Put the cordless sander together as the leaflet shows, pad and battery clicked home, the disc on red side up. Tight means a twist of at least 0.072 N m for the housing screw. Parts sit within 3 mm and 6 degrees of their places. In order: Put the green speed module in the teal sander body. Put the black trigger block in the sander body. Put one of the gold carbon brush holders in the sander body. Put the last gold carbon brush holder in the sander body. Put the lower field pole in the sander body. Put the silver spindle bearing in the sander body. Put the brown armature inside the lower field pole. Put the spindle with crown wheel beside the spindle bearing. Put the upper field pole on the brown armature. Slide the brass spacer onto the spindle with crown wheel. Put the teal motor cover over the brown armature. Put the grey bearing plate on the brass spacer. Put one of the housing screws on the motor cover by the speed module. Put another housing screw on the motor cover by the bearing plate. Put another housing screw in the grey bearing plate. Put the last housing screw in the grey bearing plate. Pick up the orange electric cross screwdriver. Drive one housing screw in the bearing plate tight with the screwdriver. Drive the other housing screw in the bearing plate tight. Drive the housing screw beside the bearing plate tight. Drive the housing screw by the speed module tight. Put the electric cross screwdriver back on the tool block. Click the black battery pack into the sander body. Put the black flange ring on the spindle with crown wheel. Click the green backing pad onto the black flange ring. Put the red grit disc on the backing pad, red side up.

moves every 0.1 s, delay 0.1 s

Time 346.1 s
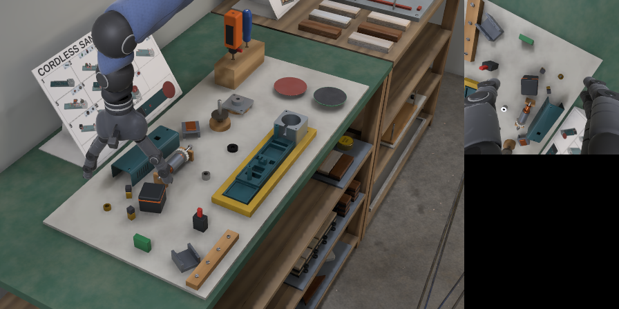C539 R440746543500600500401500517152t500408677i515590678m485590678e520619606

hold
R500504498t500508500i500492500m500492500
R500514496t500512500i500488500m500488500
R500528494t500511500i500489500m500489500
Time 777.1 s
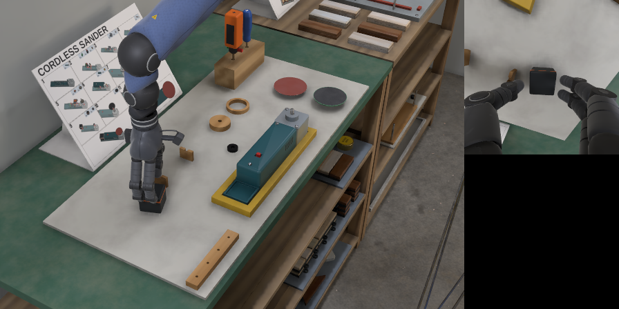C539 R451766554501600500482500402066t500455677i515544678m485544678e524630618

R501510498499500501500
R501508499
R501506500
R501503499
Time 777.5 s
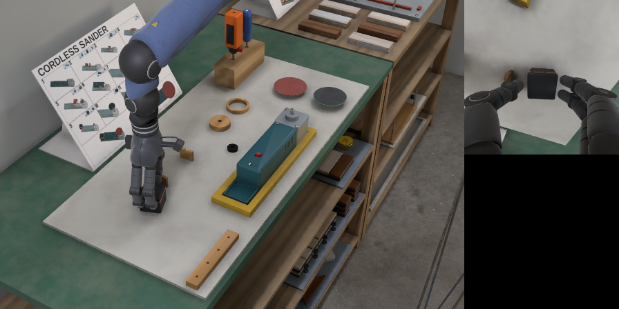C539 R451770554500600499482499402066t500455677i515544678m485544678e524633618

R501501498
hold
hold
hold
Rt500505500i500495500m500495500
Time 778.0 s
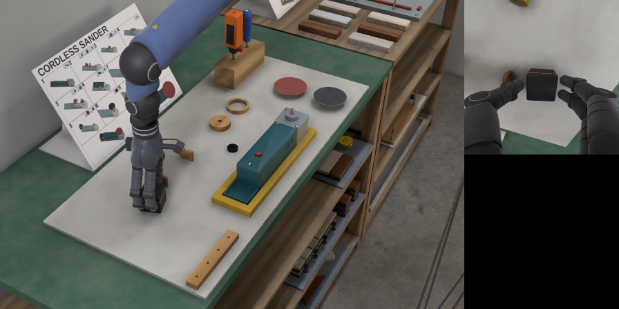C539 R451771553500600499482499402066t500455677i515544678m485544678e524633617

hold
Rt500505500i500495500m500495500
Rt500506500i500494500m500495500
Rt500506500i500494500m500495500
